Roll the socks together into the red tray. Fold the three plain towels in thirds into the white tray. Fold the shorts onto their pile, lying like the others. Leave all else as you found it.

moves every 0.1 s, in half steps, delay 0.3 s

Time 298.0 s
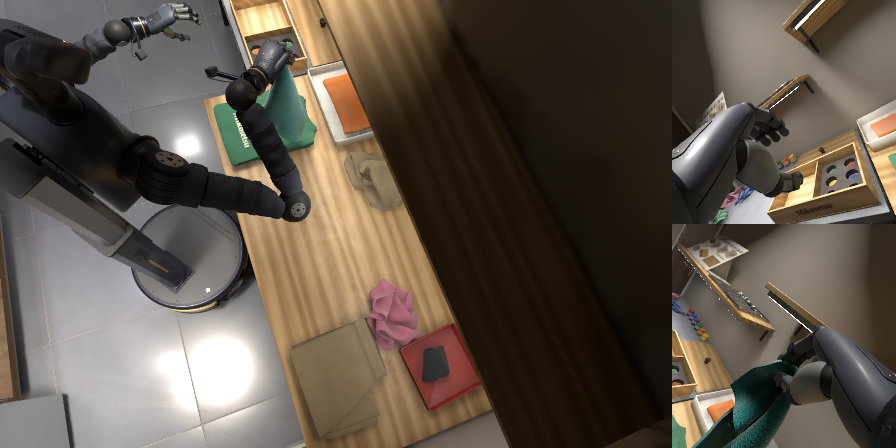C571 R479722440526579556534439572000t518546621i523557626m505556625r487550622l473552609e492751344 L402763501561571536439570464052t515487625i521420625m504419625r487419622l472417610e286776453

B438500499
B440500499
B444500499
B451500499
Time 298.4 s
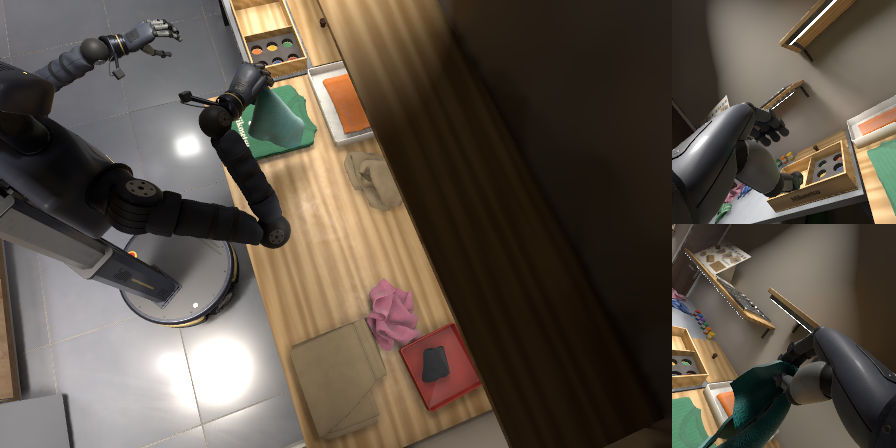C571 R465721420526579556533438571000t518546621i523557626m505556625r487550622l473552609e479751324 L389762481561571536439571465052t515487625i521420625m504419625r487419622l472417610e274776435

B461500500
B473500500
B487500500
B496500496
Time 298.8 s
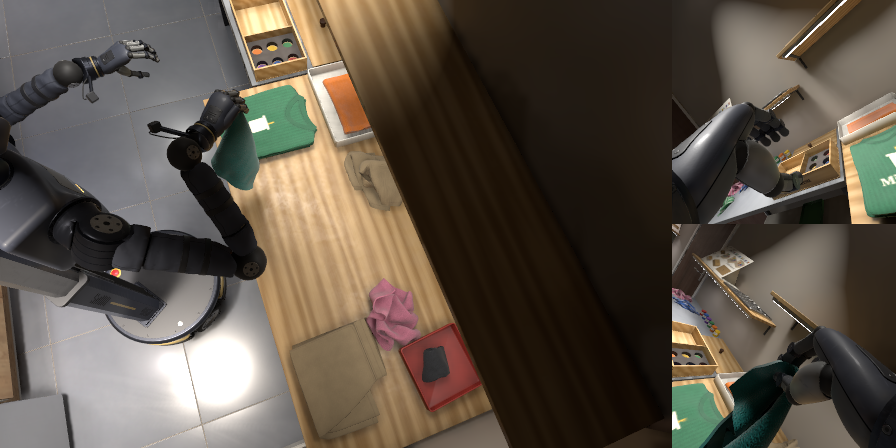C571 R453720401526578556534438571000t518546621i523557626m505556625r487550622l473552609e465751304 L376762463561571536439571465052t515487625i521420625m504419625r487419622l472417610e260776415

B498500486
B494500472
R499498493 B491500459
L499494490 B488500448
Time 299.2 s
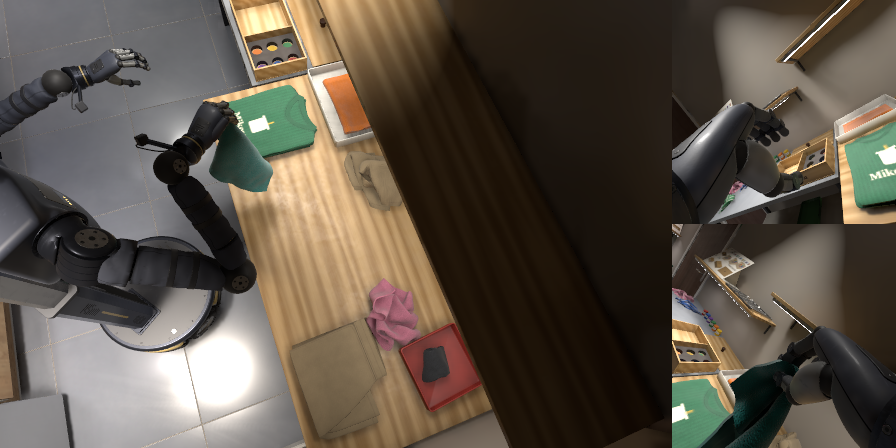C571 R447720393527578556534438571000t518546621i523557626m505556625r487550622l473552609e460751297 L371762454561570536439571465052t515487625i521420625m504419625r487419622l472417610e256776409

L500496494500502500500 B486501438
R502500499 L503500500 B484501430
B483501426
B483501424
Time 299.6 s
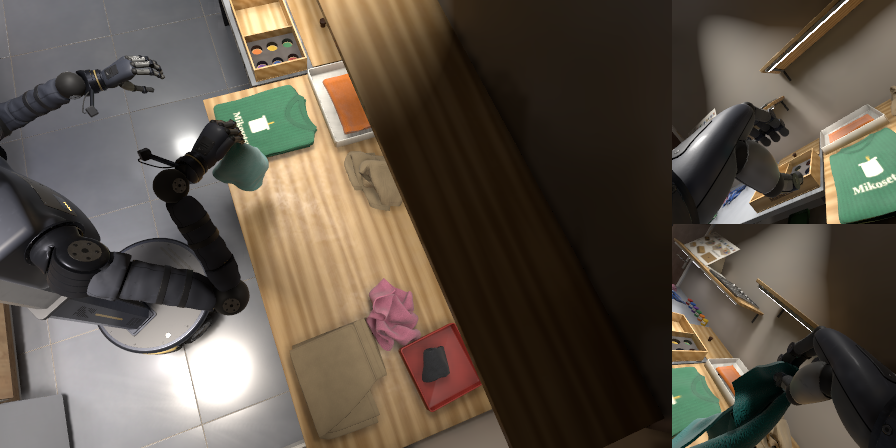C571 R453721376533579553542438567000t518546621i523557626m505556625r487550622l473552609e455751280 L384762446565571529435571472052t515487625i521420625m504419625r487419622l472417610e265777414

B483501424
B484501426
B485501431
B486501439
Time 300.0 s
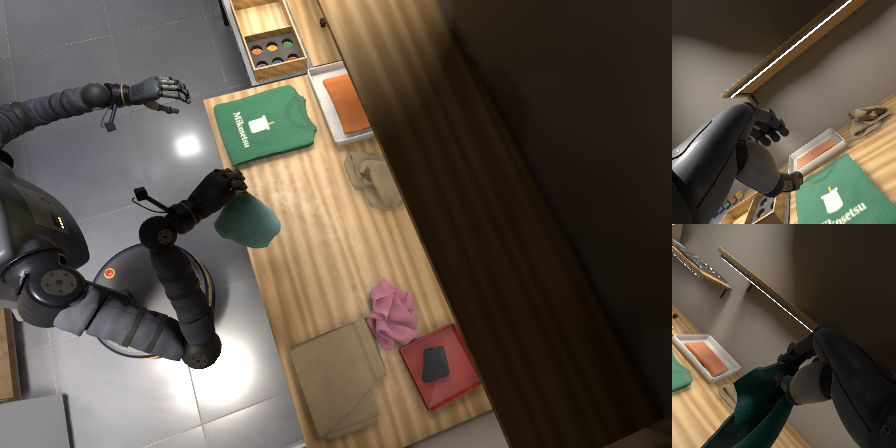C571 R458721343543579544555438556000t518546621i523557626m505556625r487550622l473552609e439751248 L406762426569571513430571487052t515487625i521420625m504419625r487419622l472417610e282776421

B488501449
L498500501 B491500461
R500500503 B494500473
L501502504 B497500486
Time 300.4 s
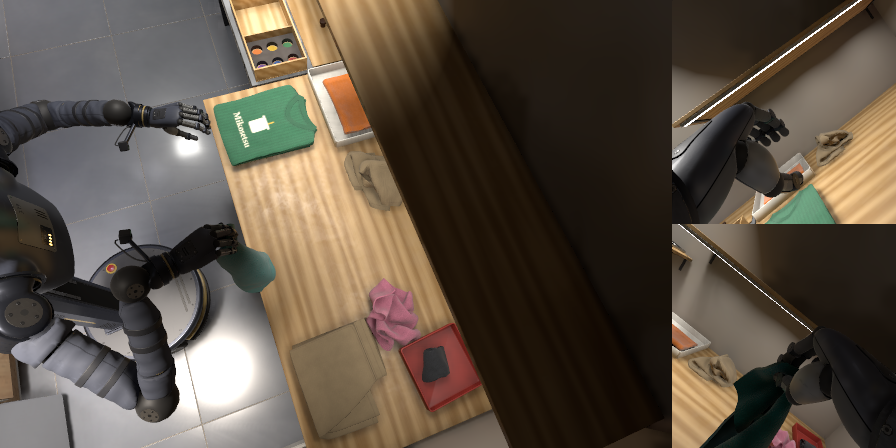C571 R456721311551579535565438544000t518546621i523557626m505557626r487550622l473552609e418751222 L423762402571571499429571502052t515487625i521420625m504419625r487419622l472417610e300776423

R502500506 L500502506500498500500
hold
hold
hold
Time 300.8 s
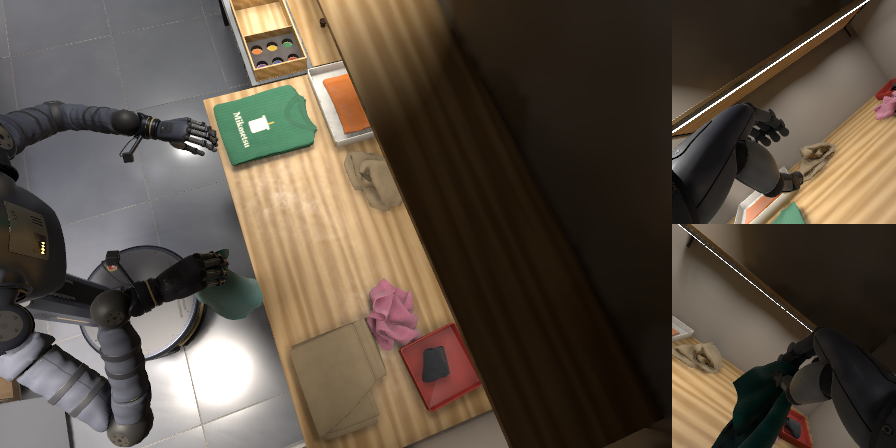C571 R453721297554579530569438538000t518546621i522557626m505557626r487550622l473552609e407751212 L428762391570571492430571508052t515487625i521420625m504419625r487419622l472417610e308776423

hold
hold
hold
hold
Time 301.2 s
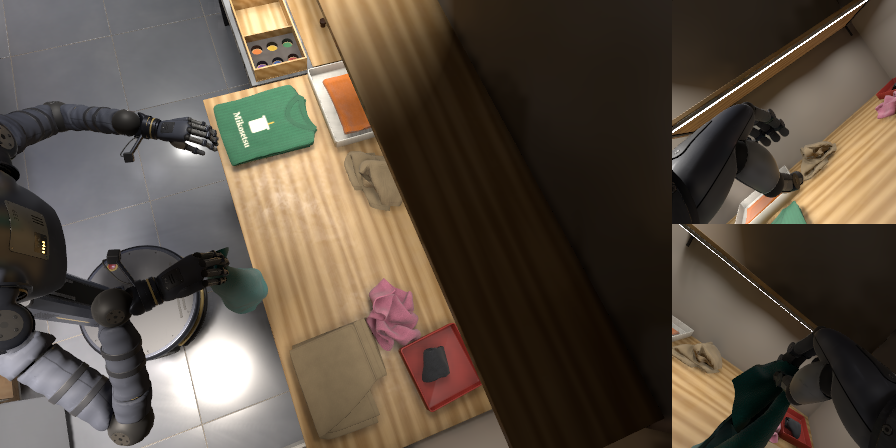C571 R454721298554579530569438538000t518546621i522557626m505557626r487550622l473552609e408751213 L428762392570571493430571508052t515487625i521420625m504419625r487419622l472417610e307776423

hold
hold
hold
hold
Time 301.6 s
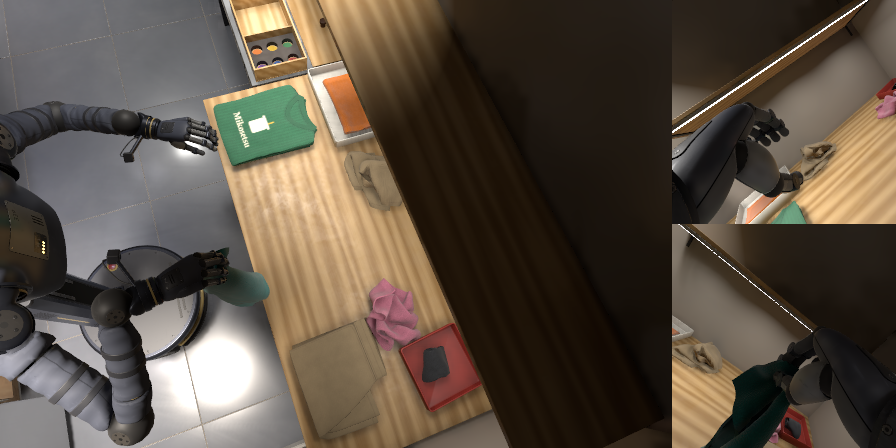C571 R454721298554579530569438538000t518546621i522557626m505557626r487550622l473552609e408751213 L428762392570571493430571507052t515487625i521420625m504419625r487419622l472417610e307776423

hold
hold
hold
hold
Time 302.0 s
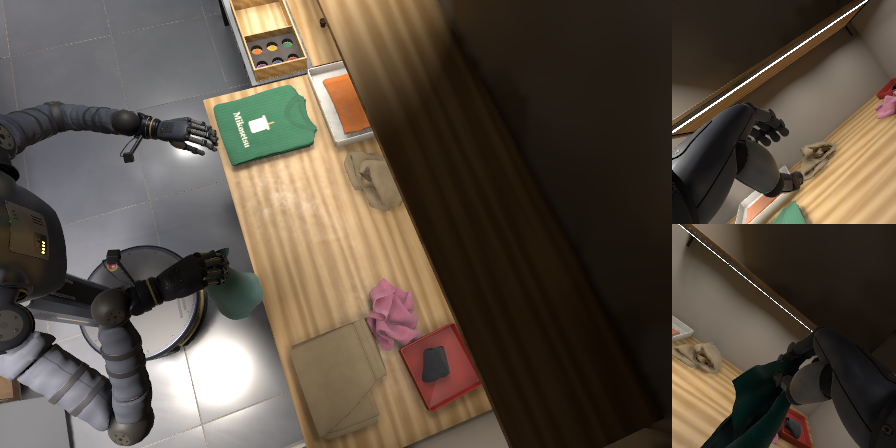C571 R454721298554579530569438538000t518546621i522557626m505557626r487550622l473552609e408751213 L428762392570571493430571508052t515487625i521420625m504419625r487419622l472417610e307776423

hold
hold
hold
hold
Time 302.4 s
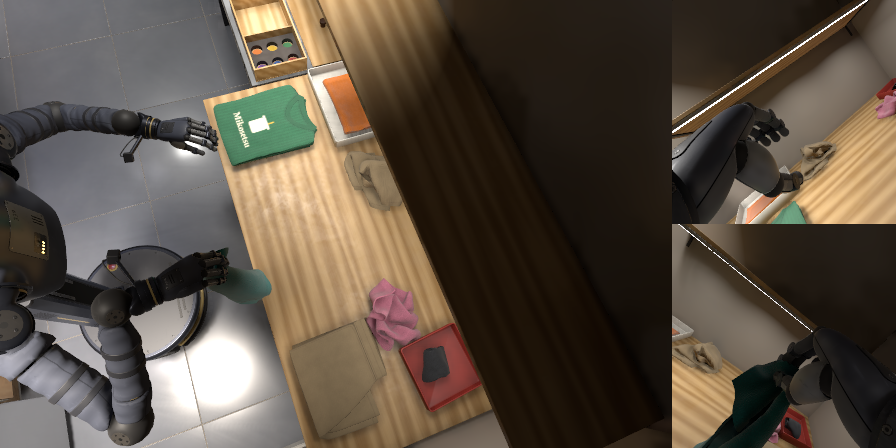C571 R454721298554579530569438538000t518546621i522557626m505557626r487550622l473552609e408751213 L428762392570571493430571508052t515487625i521420625m504419625r487419622l472417610e307776423

hold
hold
hold
hold
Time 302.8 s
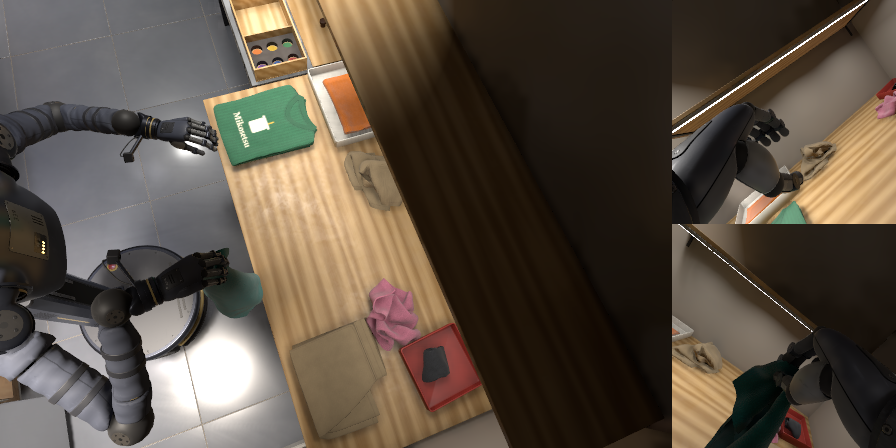C571 R454721298554579530569438538000t518546621i522557626m505557626r487550622l473552609e408751213 L428762392570571493430571508052t515487625i521420625m504419625r487419622l472417610e307776422

hold
hold
hold
hold
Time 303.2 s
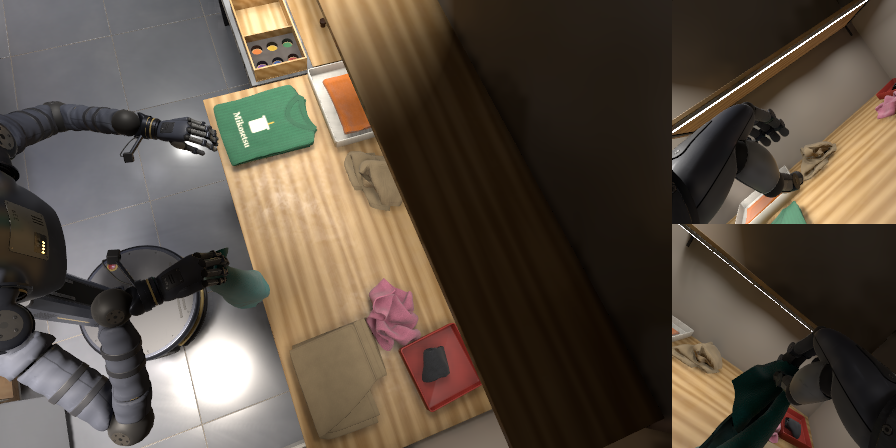C571 R454721298554579530569438538000t518546621i522557626m505557626r487550622l473552609e408751213 L428762392570571493430571508052t515487625i521420625m504419625r487419622l472417610e307776422

hold
hold
hold
hold
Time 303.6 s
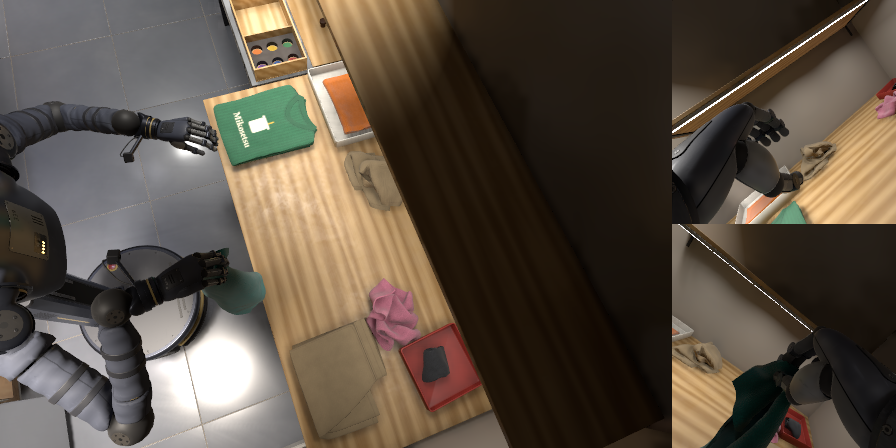C571 R454721298554579530569438538000t518546621i522557626m505557626r487550622l473552609e408751213 L428762392570571493430571508052t515487625i521420625m504419625r487419622l472417610e307776422

hold
hold
hold
hold
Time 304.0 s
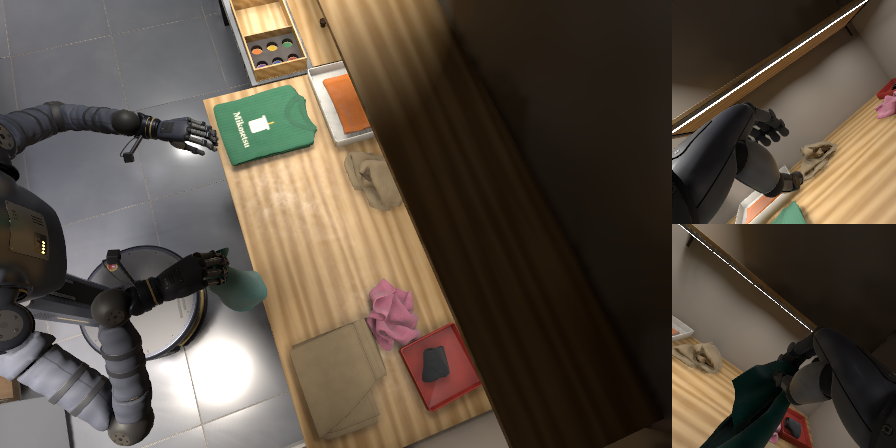C571 R454721298554579530569438538000t518546621i522557626m505557626r487550622l473552609e408751213 L428762392570571493430571508052t515487625i521420625m504419625r487419622l472417610e307776422

hold
hold
hold
hold
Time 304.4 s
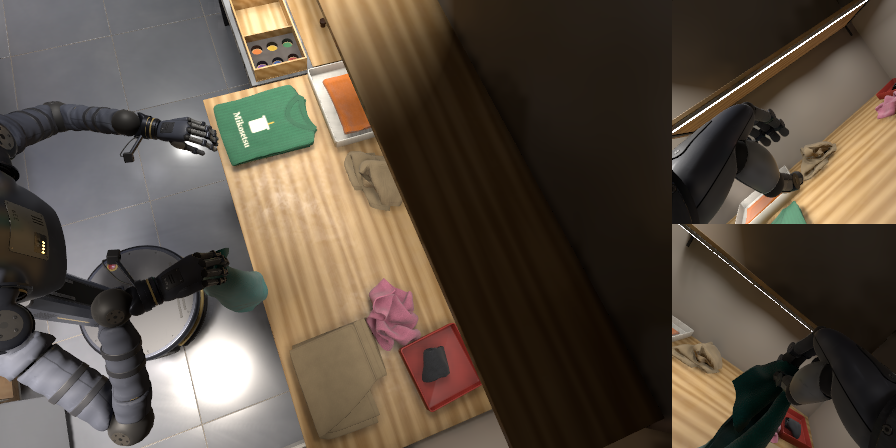C571 R454721298554579530569438538000t518546621i522557626m505557626r487550622l473552609e408751213 L428762392570571493430571508052t515487625i521420625m504419625r487419622l472417610e307776422

hold
R498498501 L497502497494500500500
R497498505 L493504495489498499500l500501500
R495496510502498499500 L489508491483496499500
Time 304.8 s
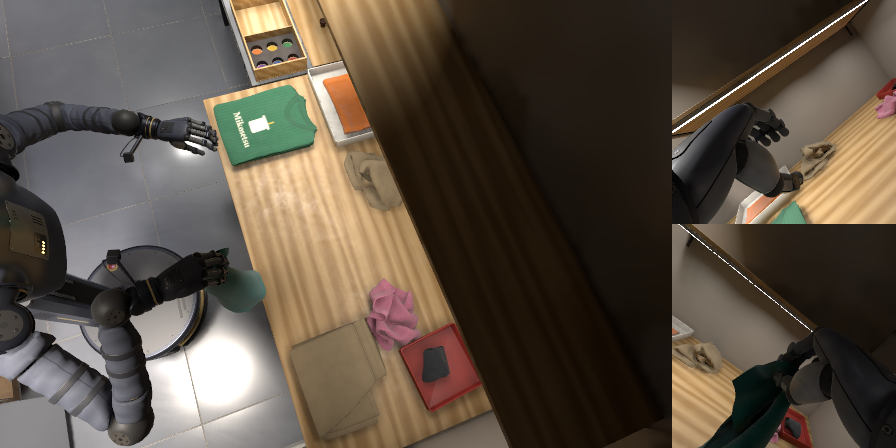C571 R454721298554579530569438538000t518546621i522557626m505557626r487550622l473552609e408751213 L428762392570571493430571508052t515487625i521420625m504419625r487419622l472417610e307776422

R495494512 L485510486477496498500
R493492514500498497500 L484512485473496500500
R493492517500496497500 L483512483470496499500t500499500r500501500
R493494517 L483514483469496498500i500501500m500501500
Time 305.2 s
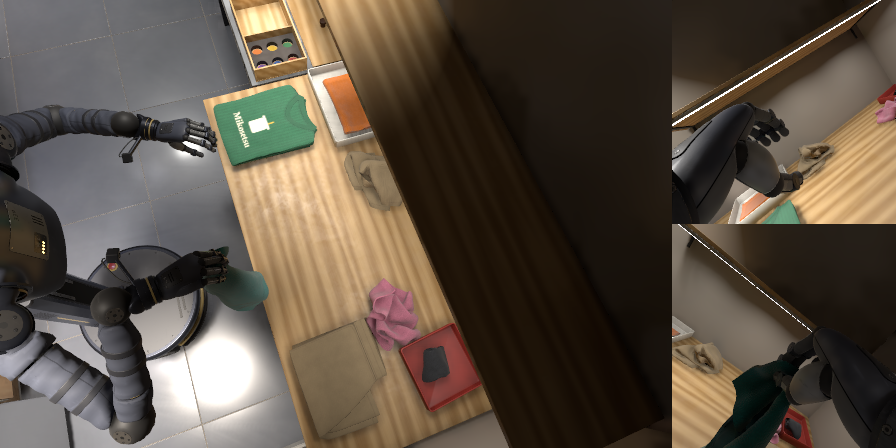C571 R453721298554579530569438538000t518546621i522557626m505557626r487550622l473552609e408751213 L427763391571570490430571503052t515487625i521420625m504419625r487419622l472417610e306779420

R493494517502498499500 L481514482467496499500
R492492515503498497500 L481514482467494499500
R492492515503496497500 L483514480469494498500t500499500
R493492517 L483514480470496499500
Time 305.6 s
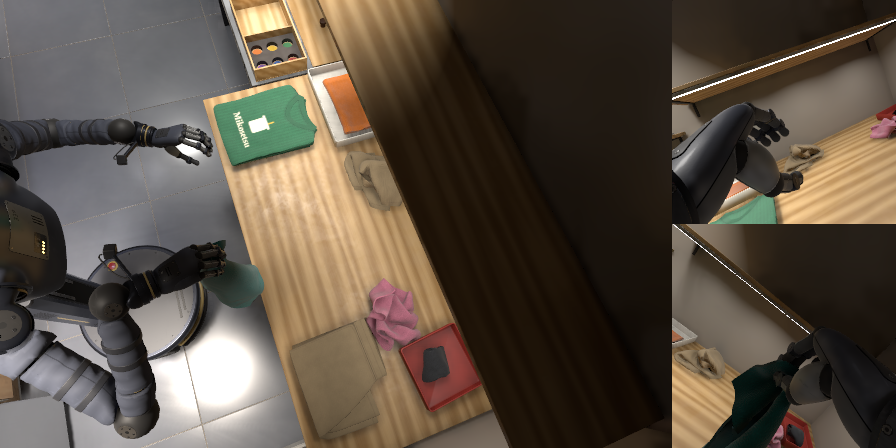C571 R452719302554578532567437539000t518546621i522557626m505557626r487550622l473552609e411751216 L423766387572565476431571484051t515486625i521420625m504420625r487420622l472418610e300785411

R493492517500498497500 L483514480470496499500t500499500l500501500
R493492517500498497500 L483516483469494498500m500501500
R493494517502496499500 L483516483467494499500
R492494515503496497500 L481514482467496499500
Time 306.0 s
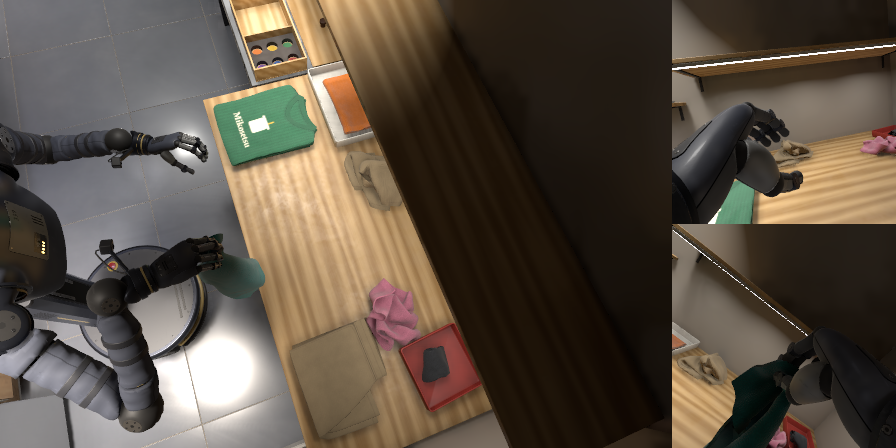C571 R450718305555576534565435540000t518546621i522557626m505557626r487550622l473552609e413751220 L420768383574558466433566467050t515486625i521421625m504420625r487420622l472418610e295790400

R492494515 L482514479469496498500t500499500r500501500
R492492518502498499500 L483516480469496498500i500501500
R493492517502496499500 L481516482469496498500
R493492517500496497500 L481516482467496499500
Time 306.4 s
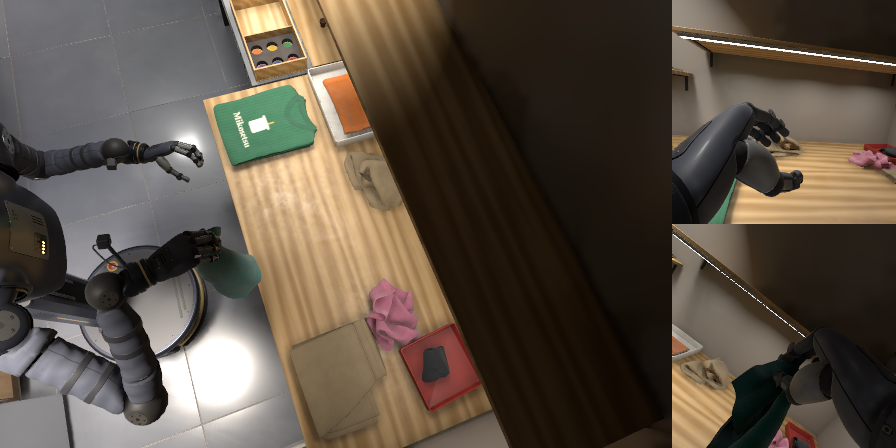C571 R449716309555575536563434541000t518546621i522557626m505557626r487550622l473552609e414751223 L416771378576547455435556448049t515485625i521421625m504421625r487420622l472419610e289794387

R493492517500498497500 L482516479469496501500
R493492517502498499500 L482516479470494499500
R493494517503496497500 L483516480469494498500r500501500l500501500
R493494517 L483516480469496498500i500501500m500501500
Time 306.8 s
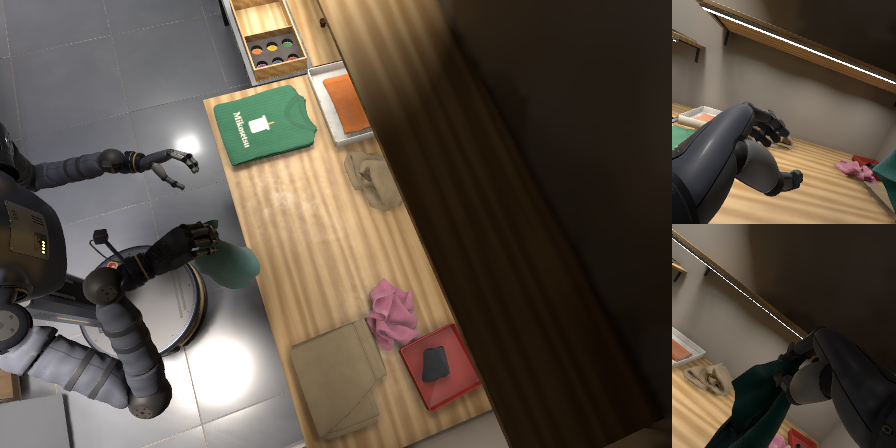C571 R447714313556574538561433542000t518546621i522557626m505557626r487550622l473552609e416751226 L412774373579534448438543434048t515484625i521421625m504421625r487421622l472419610e283794376

R493494517500496497500 L483514480469496498500m501500500
R493492517 L483516480467496499500m500501500
R492492515502498499500 L483516480467496499500
R493492514503498497500 L483514480472496498500
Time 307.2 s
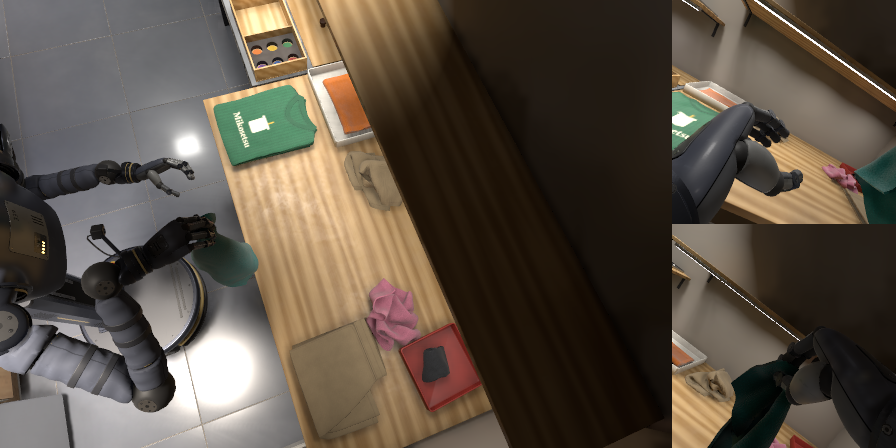C571 R446713316556573540559431542000t518546621i522557626m505557626r487550622l473552609e418751230 L408777369581520445442527423048t516484625i521422625m504421625r487422622l472420610e278793365

R493494514 L484512482475496498500t500499500
R496496511502498499500 L488510486482496500500
R498498507 L493508492487498501500
L496504495493500501500
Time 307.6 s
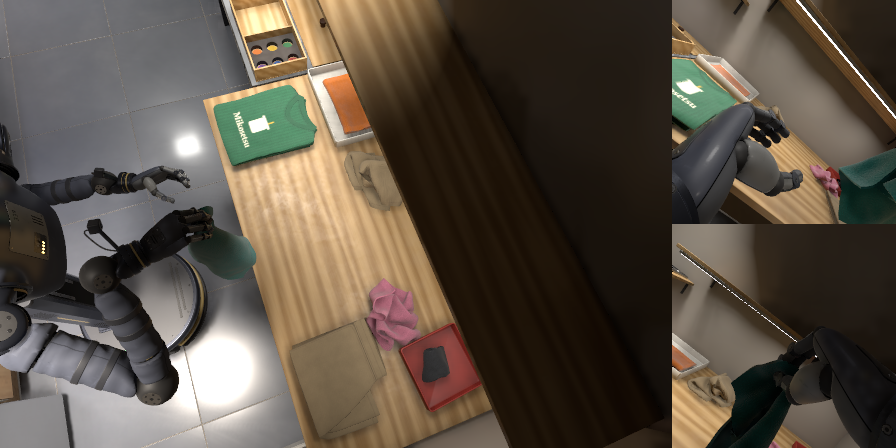C571 R444711320556571542557430542000t518546621i523557626m505556626r487550622l473552609e419750233 L405780364583506445445509417047t516484625i521422625m504422625r487422622l472420610e274790357

R498498501 L499500498497500500500
hold
L500500500
hold
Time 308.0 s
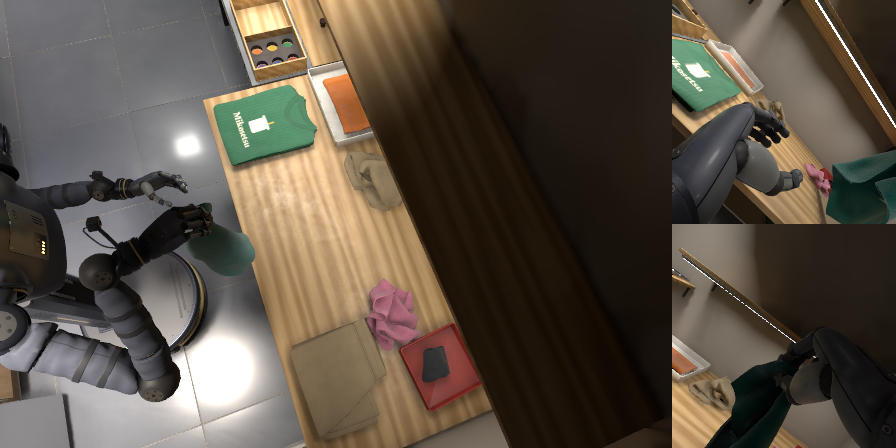C571 R444711322556571543557429543000t518546621i523557626m505556626r487550622l473552609e420751235 L403781362584500446446500416046t516484625i521422625m504422625r487422622l472420610e271789354

hold
hold
hold
hold
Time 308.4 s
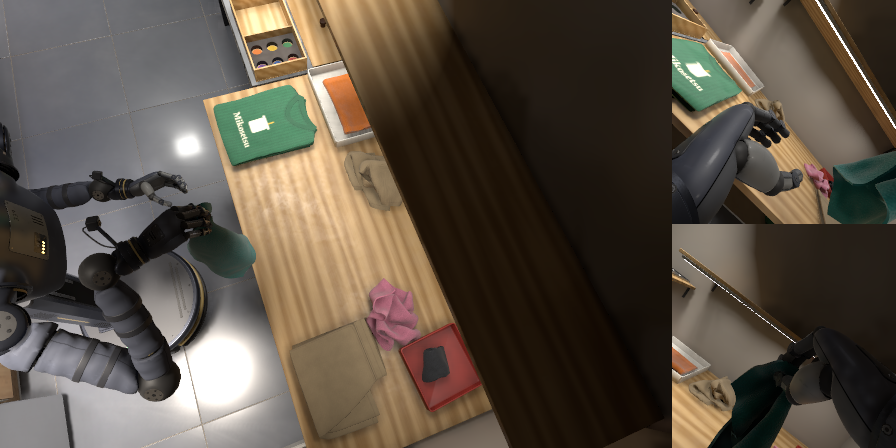C571 R444711322556571543557429543000t518546621i523557626m505556626r487550622l473552609e420750235 L403781362584500446446500416046t516484625i521422625m504422625r487422622l472420610e271789354

hold
hold
hold
hold
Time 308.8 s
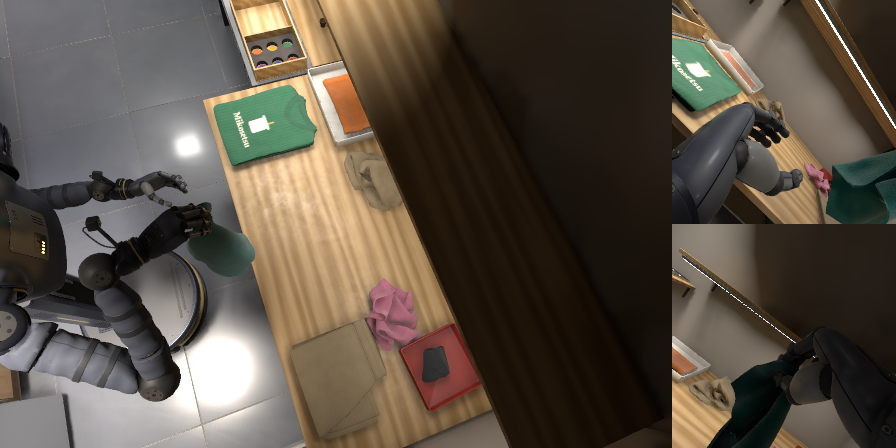C571 R444711322556571543557429542000t518546621i523557626m505556626r487550622l473552609e420750235 L403781362584500446446500416046t516484625i521422625m504422625r487422622l472420610e271789354

hold
hold
hold
hold
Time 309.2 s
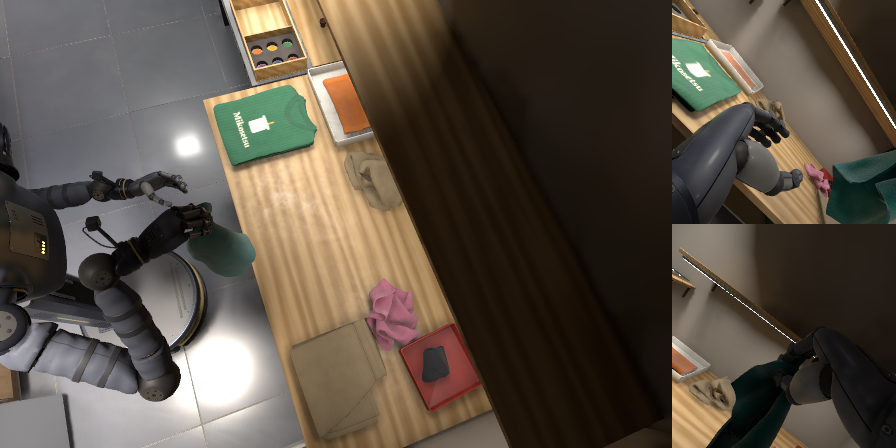C571 R444711322556571543557429542000t518546621i523557626m505556626r487550622l473552609e420750235 L403781362584500446446500416046t516484625i521422625m504422625r487422622l472420610e271789354

hold
hold
hold
hold
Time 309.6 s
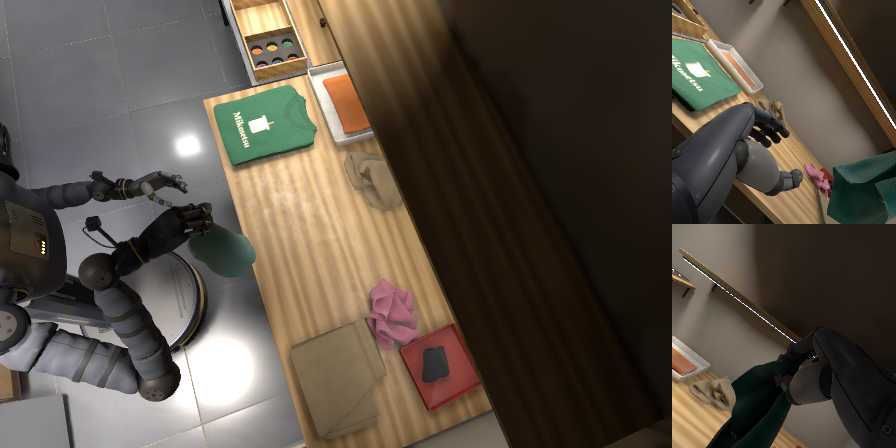C571 R444711322556571543557429542000t518546621i523557626m505556626r487550622l473552609e420750235 L403781362584500446446500416046t516484625i521422625m504422625r487422622l472420610e271789354

hold
hold
hold
hold
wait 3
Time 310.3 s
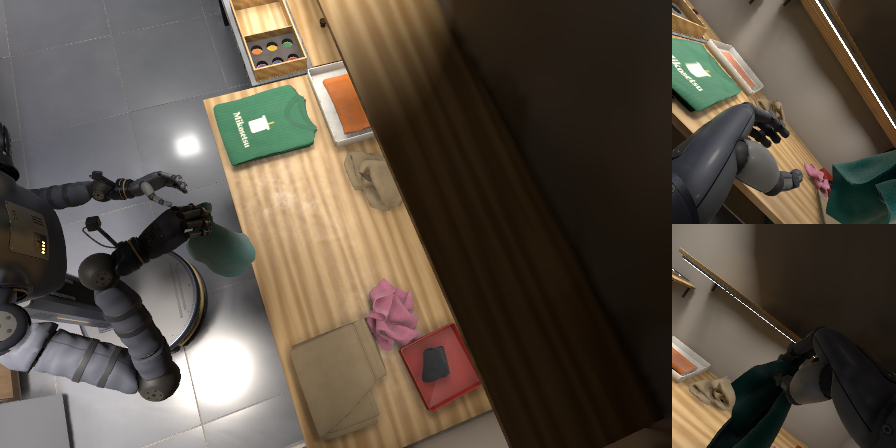C571 R444711322556571543557429542000t518546621i523557626m505556626r487550622l473552609e420750235 L403781362584500446446500416046t516484625i521422625m504422625r487422622l472420610e271789354

L500500500505500496500
L502502496509498492500
L503502495516496488500
L505502493521496484500t499499500r500501500
L508504491525496480500t499500500i500501500m500501500
L508506491527496479500
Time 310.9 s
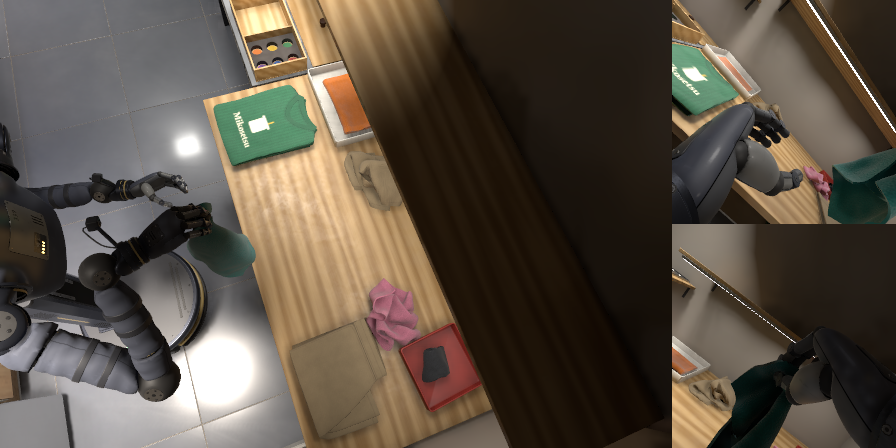C571 R444711322556571543557429543000t518546621i523557626m505556626r487550622l473552609e420750235 L403782362585499447447506415046t516484625i521422625m504422625r487422622l472420610e271789356

L508504491530494479500
L506502489530494479500
L506502489528496478500
L508504491528496478500l500501500
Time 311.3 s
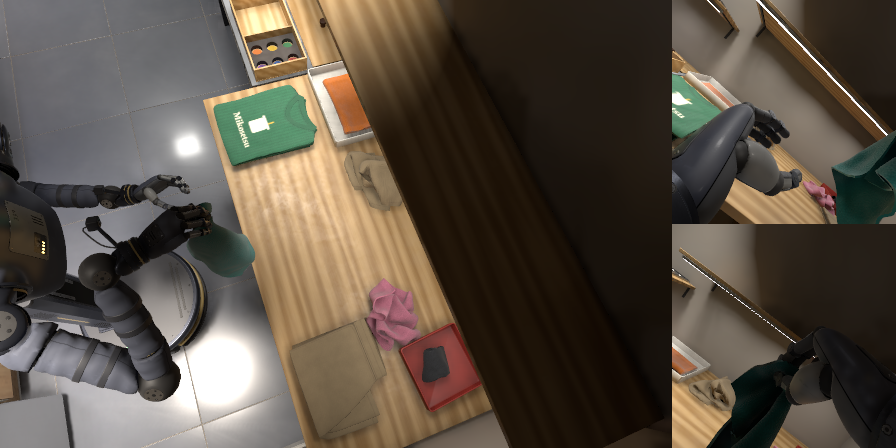C571 R444711322556571543557429543000t518546621i523557626m505556626r487550622l473552609e420750235 L405782360586498449452530417045t515483625i521423625m504423625r487422622l472420610e273791364

L508504491528494478500
L508504491528494478500
L509502489528496478500
L509502489530496479500
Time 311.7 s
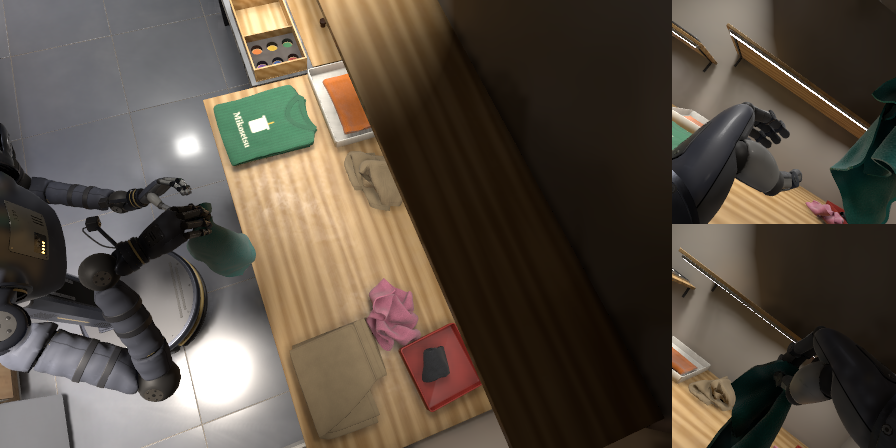C571 R444711322556571543557429542000t518546621i523557626m505556626r487550622l473552609e420750235 L407783358588495452462554425045t515483625i521423625m504423625r487423622l472420610e278793371

L508504491530494479500
L508504491528494478500t500498500
L506502489528496478500t500499500
L506502489530496479500
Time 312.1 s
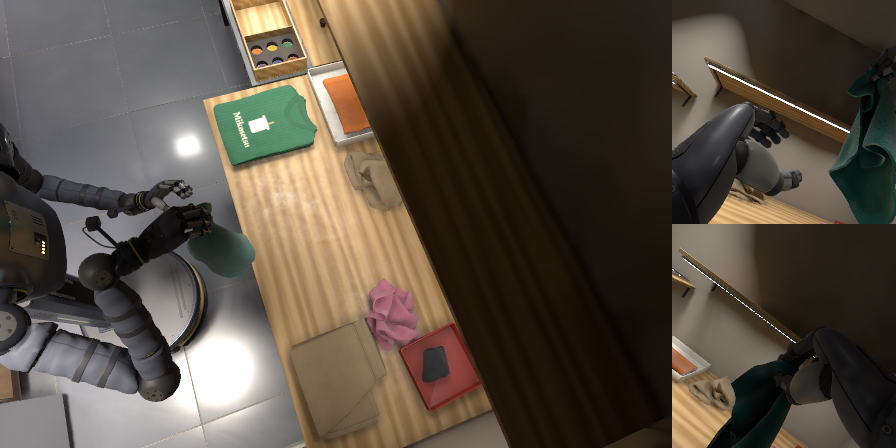C571 R444711322556571543557429542000t518546621i523557626m505556626r487550622l473552609e420750235 L408783356588491454475575438045t515484625i521423625m504423625r487423622l472420610e284795375

L508502491530494479500
L508502491528494478500
L509502489528496478500
L509502489528496478500
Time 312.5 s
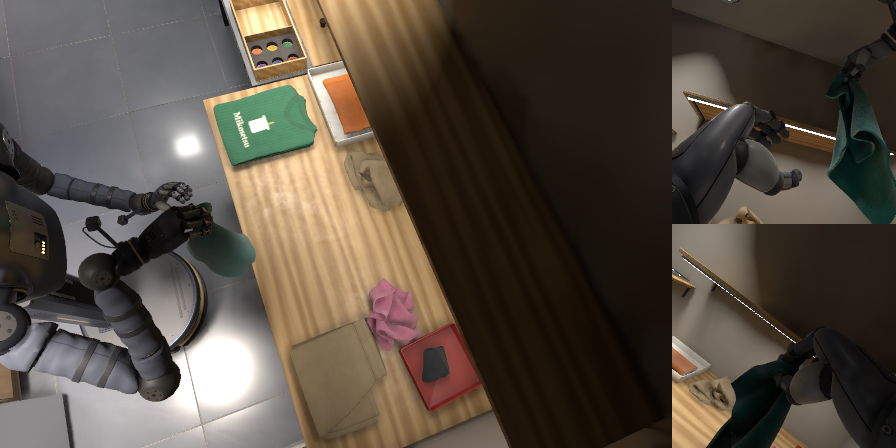C571 R444711322556571543557429542000t518546621i523557626m505556626r487550622l473552609e420750235 L410784354588488455489588454044t515483625i521423625m504423625r487423622l472420610e291796377

L508500491528496478500
L508500491528494478500
L508502491527490479500
L509502489525488480500
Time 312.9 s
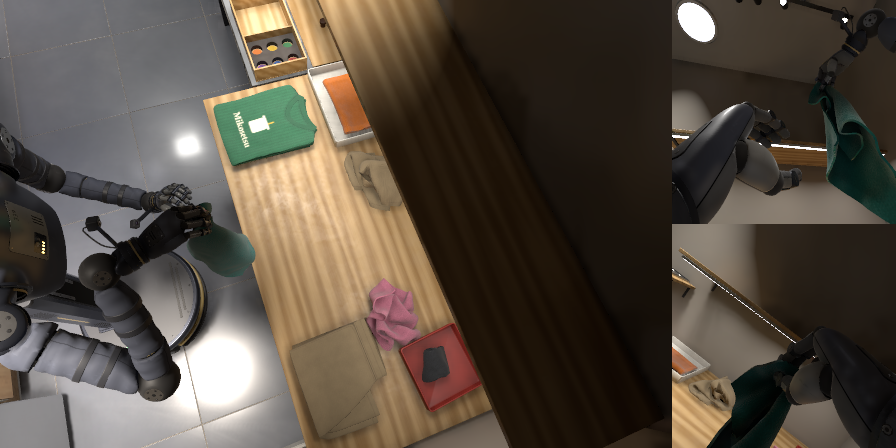C571 R444711322556571543557429542000t518546621i523557626m505556626r487550622l473552609e420750235 L412784352588482455507597476044t515483625i521423625m504423625r487423622l472420610e298797380

L508500488524484479500
L508500488523482477500
L508500488523482477500e522502494
L506502489523482477500e524500506
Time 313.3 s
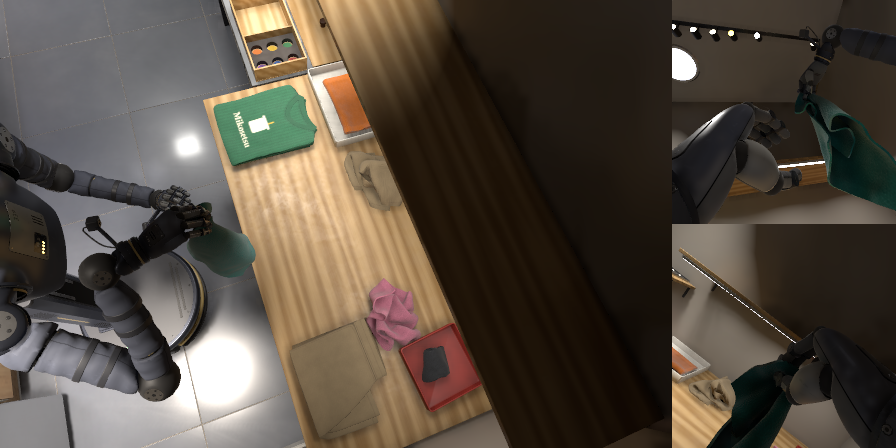C571 R444711322556571543557429543000t518546621i523557626m505556626r487550622l473552609e420750235 L414784349588478458523597498044t515483625i521423625m504423625r487423622l472420610e304798381

L506502489521480479500e522500507
L508502488521480479500e522498507
L509500489523482477500e525498510
L509500489523482477500e524498506
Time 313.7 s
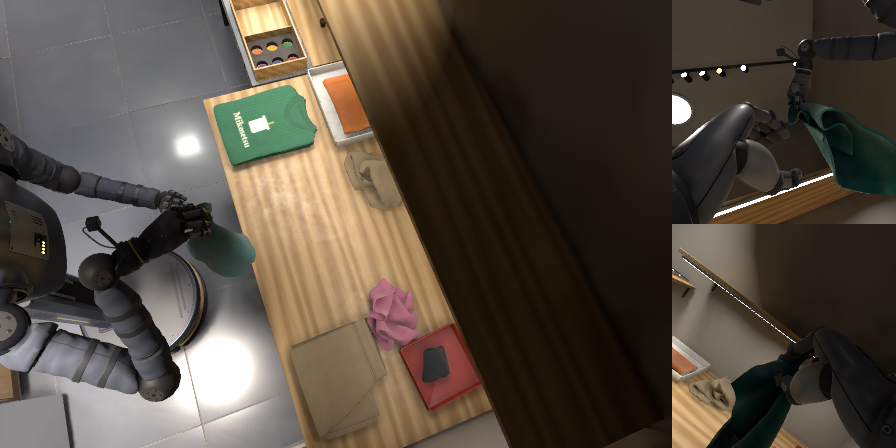C571 R444711322556571543557429542000t518546621i523557626m505556626r487550622l473552609e420750235 L415784347589470465537592516044t515483625i521423625m504423625r487423622l472420610e309798380

L509500489521482479500
L508500488521482479500
L508500488523482477500
L509500489523480477500
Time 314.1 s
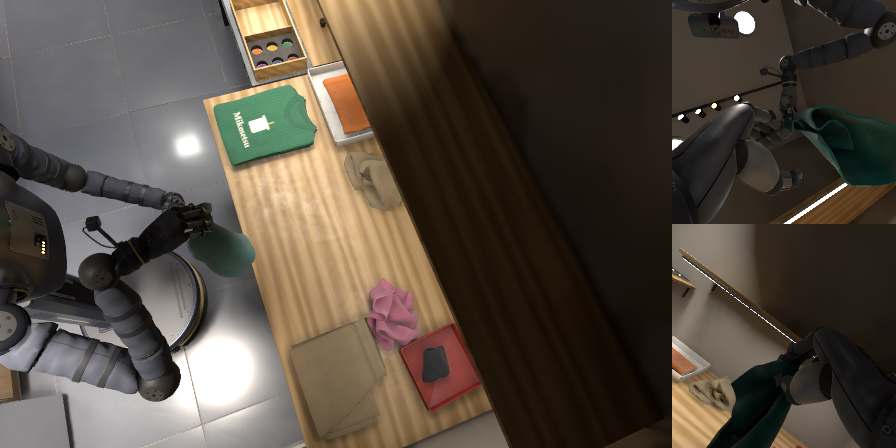C571 R444711322556571543557429542000t518546621i523557626m505556626r487550622l473552609e420750235 L417784345587460473548579539044t515483625i521423625m504423625r487423622l472420610e314798381

L509500489521480479500
L509500489521482479500
L509498489523482477500
L509498489523482477500
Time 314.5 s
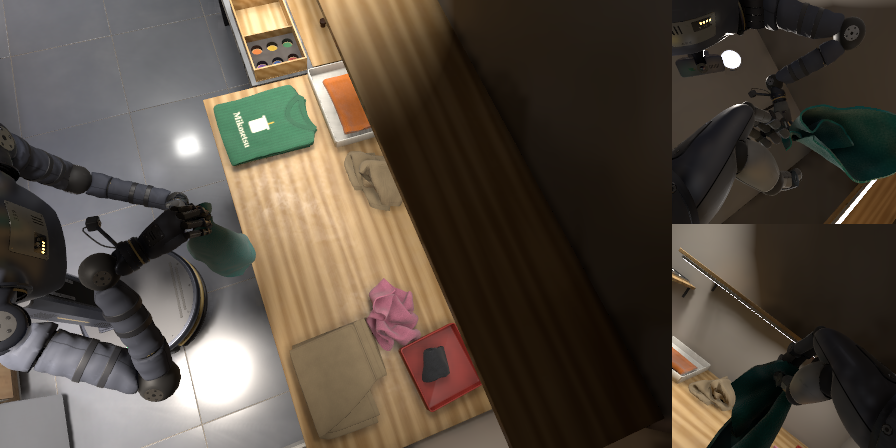C571 R444711322556571543557429542000t518546621i523557626m505556626r487550622l473552609e420750235 L419783343584450477553562558044t515483625i521423625m504423625r487423622l472420610e318798380

L509500489521482479500e515498508
L509500489521482479500e516496518
L508498491523480477500e515496514
L509498489523480477500
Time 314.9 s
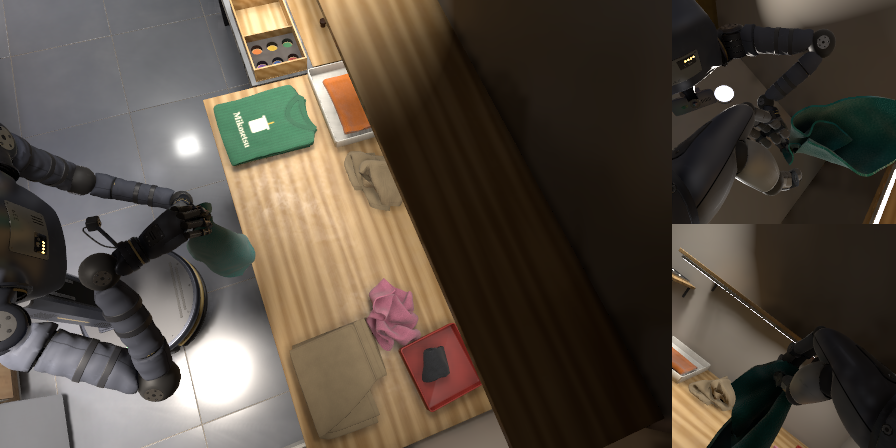C571 R444711322556571543557429542000t518546621i523557626m505556626r487550622l473552609e420750235 L421783340578440479552542574044t515483625i521423625m504423625r487423622l472420610e321798379

L509498489521482479500
L509498489521482479500
L509498489523482477500
L511496491523482477500
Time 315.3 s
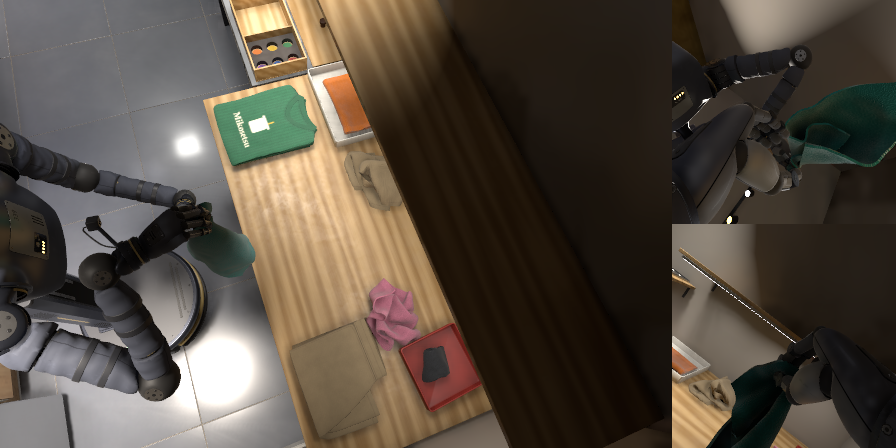C571 R444711322556571543557429543000t518546621i523557626m505556626r487550622l473552609e420750235 L423782338570432479546520587044t515483625i521423625m504423625r487423622l472420610e324797381

L511496491521480479500
L511496491521480479500
L509498489523482477500e506496510
L508496491523482477500e509494519
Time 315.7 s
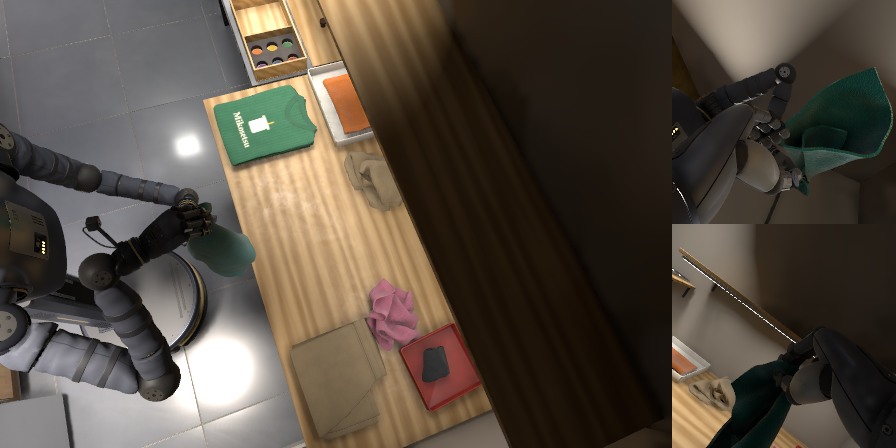C571 R444711322556571543557429543000t518546621i523557626m505556626r487550622l473552609e420750235 L425781336561425476534498594044t515483625i521423625m504423625r487423622l472420610e326797381

L509498492520482480500e505496514
L508496493517484483500e502498506
L506496495515488487500
L505498496511492491500
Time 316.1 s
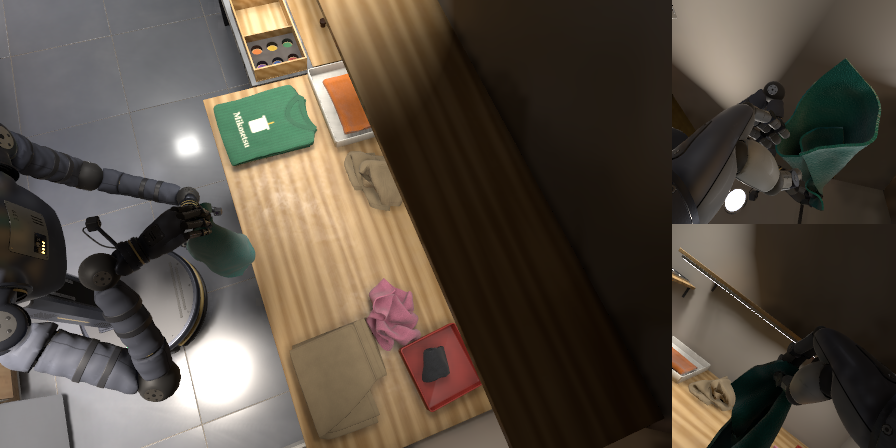C571 R444711322556571543557429542000t518546621i523557626m505556626r487550622l473552609e420750235 L426781334552420471519477596044t515483625i521423625m504423625r487423622l472420610e327796382

hold
hold
L500500500500500500500
hold
